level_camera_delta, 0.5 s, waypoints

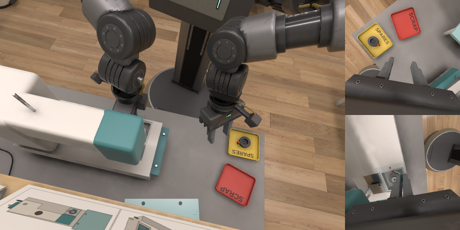R -75 538 251, 0 100 0, 20 0 98, 5. L 182 535 193, 17 94 -30, -88 0 -48, 45. Camera 657, 7 90 43, 100 -8 0

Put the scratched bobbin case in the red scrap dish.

R337483598500500500496 L336500522
